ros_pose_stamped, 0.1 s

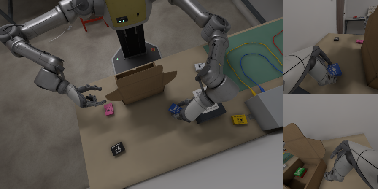R 604 -238 111, -10 81 -58, 99 11 -2, 33, tips 13 16 134, 17 85 135, 7 47 80, -11 43 71. L 754 85 57, -35 -31 -88, -67 74 1, 22, tips 14 -23 134, 17 -76 135, 7 -47 75, -11 -44 67. Base. Camera 911 -59 765, -36 1 -93, 25 96 -9
right_pose: {position: {x: 0.6042, y: -0.2380, z: 0.1105}, orientation: {x: -0.596, y: -0.659, z: -0.300, w: 0.348}}
right_gripper: {position: 0.0332}
right_thumb: {thumb_x: 0.0130, thumb_y: 0.0165, thumb_z: 0.1340}
right_index: {index_x: 0.0166, index_y: 0.0848, index_z: 0.1353}
right_middle: {middle_x: 0.0070, middle_y: 0.0470, middle_z: 0.0799}
right_ring: {ring_x: -0.0112, ring_y: 0.0431, ring_z: 0.0711}
left_pose: {position: {x: 0.7537, y: 0.0849, z: 0.0567}, orientation: {x: 0.352, y: -0.904, z: 0.082, w: 0.228}}
left_gripper: {position: 0.0225}
left_thumb: {thumb_x: 0.0141, thumb_y: -0.0232, thumb_z: 0.1337}
left_index: {index_x: 0.0165, index_y: -0.0765, index_z: 0.1353}
left_middle: {middle_x: 0.0066, middle_y: -0.0472, middle_z: 0.0755}
left_ring: {ring_x: -0.0107, ring_y: -0.0436, ring_z: 0.0671}
base: {forward: 0.0000, left: 0.0000, turn_left: 0.000}

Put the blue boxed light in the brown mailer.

right_pose: {position: {x: 0.6557, y: -0.2549, z: 0.1014}, orientation: {x: -0.605, y: -0.652, z: -0.303, w: 0.343}}
right_gripper: {position: 0.0331}
right_thumb: {thumb_x: 0.0135, thumb_y: 0.0165, thumb_z: 0.1340}
right_middle: {middle_x: 0.0070, middle_y: 0.0470, middle_z: 0.0798}
right_ring: {ring_x: -0.0112, ring_y: 0.0431, ring_z: 0.0712}
left_pose: {position: {x: 0.7542, y: 0.0847, z: 0.0559}, orientation: {x: 0.352, y: -0.904, z: 0.082, w: 0.228}}
left_gripper: {position: 0.0075}
left_thumb: {thumb_x: 0.0146, thumb_y: -0.0342, thumb_z: 0.1318}
left_index: {index_x: 0.0175, index_y: -0.0650, index_z: 0.1332}
left_middle: {middle_x: 0.0066, middle_y: -0.0472, middle_z: 0.0725}
left_ring: {ring_x: -0.0107, ring_y: -0.0436, ring_z: 0.0642}
base: {forward: 0.0001, left: 0.0001, turn_left: 0.000}
